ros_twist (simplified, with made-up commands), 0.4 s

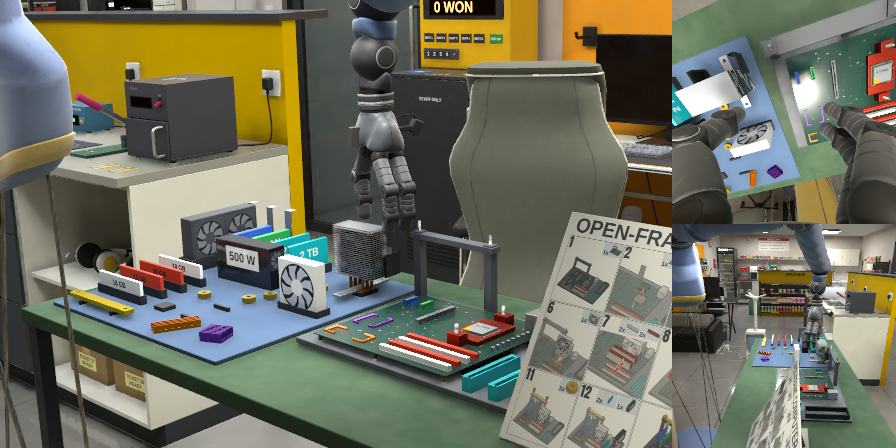R 654 -426 178, 0 -1 -100, -73 -68 1, 103, tips 0 -63 177, 15 62 178, -15 61 178. Base. Camera -961 -949 577, 91 34 -24, 34 -94 -4

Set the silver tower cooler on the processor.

twist: {linear: {x: 0.141, y: 0.104, z: -0.012}, angular: {x: 0.01, y: 0.00, z: 0.65}}
gripper: {position: 0.103}
thumb: {thumb_x: 0.000, thumb_y: 0.000, thumb_z: 0.000}
index: {index_x: 0.000, index_y: 0.000, index_z: 0.000}
middle: {middle_x: 0.000, middle_y: 0.000, middle_z: 0.000}
cmd_vel: {linear: {x: 0.000, y: 0.000}, angular: {z: 0.000}}
